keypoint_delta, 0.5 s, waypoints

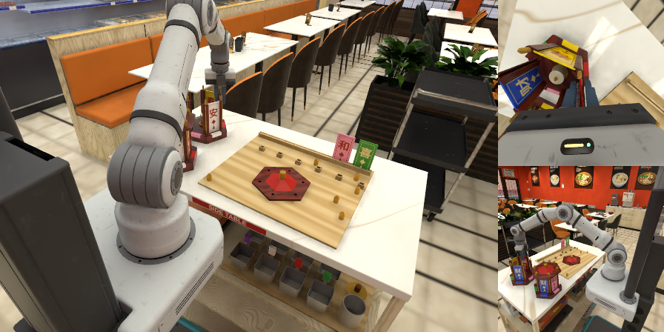R -86 488 1121, 0 100 0, 98 0 18, 15. Base. Camera 1528, 3 58 81, 100 -6 0

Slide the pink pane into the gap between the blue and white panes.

R542436474501500497499500503 B500500500
